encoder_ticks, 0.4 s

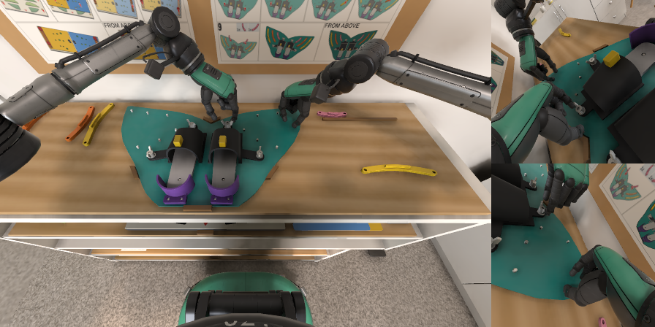R joints 91 54 -82 104 79 -53 6, 565 -127 31, 0 0 -100, 72 70 0, 9, tips 15 30 124, 15 64 125, 7 44 74, -10 40 66, -22 39 59. L joints 89 33 -72 76 108 -78 -60, 561 63 47, 0 0 -100, 17 99 0, 21, tips 15 -23 124, 14 -75 126, 6 -44 74, -10 -40 66, -21 -39 60. Torso joints 172. Base. Head 0 43. Camera 174 0 383, 57 0 -82, 0 -100 0
3088,2664,1110,3231,2951,1444,2121,9,15,30,124,15,64,125,7,44,74,-10,40,66,-22,39,59,3056,2421,1231,2918,3274,1162,1362,21,15,-23,124,14,-75,126,6,-44,74,-10,-40,66,-21,-39,60,172,0,0,2048,2048,2536

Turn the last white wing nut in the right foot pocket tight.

3086,2664,1109,3230,2949,1447,2121,10,15,29,124,15,64,125,7,44,74,-10,40,66,-21,39,59,3046,2443,1232,2968,3269,1173,1386,22,15,-22,124,14,-75,126,6,-44,74,-10,-40,66,-21,-39,60,172,0,0,2048,2048,2534
